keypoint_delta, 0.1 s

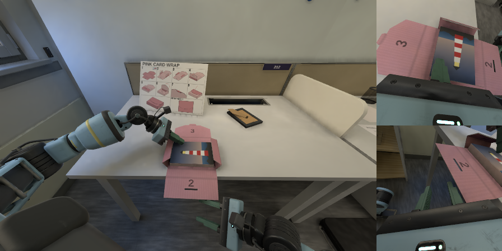R 45 469 154, -80 43 42, 21 -47 86, 40. L -32 392 391, 76 65 -1, -2 0 -100, 0. Base. Camera 1179, 0 61 79, 100 0 0

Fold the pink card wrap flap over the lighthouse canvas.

R499481504500501499499501500 L501507500497504498497504498 B500500500
